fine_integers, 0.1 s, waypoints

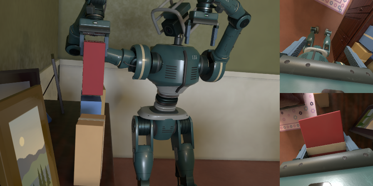R 372 -487 357, 32 -2 -95, -9 -100 0, 74. L 349 -47 428, 0 0 -100, 0 -100 0, 110. Camera 1389 -628 457, -93 30 -22, 29 95 9
37183,-48661,35717,30867,-1378,5091,7407,34910,-4691,42772,-31414,-4,13,11000

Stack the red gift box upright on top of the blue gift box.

34261,-48422,35153,30827,-1475,5043,7031,34924,-4659,42768,-31414,-1,0,11000
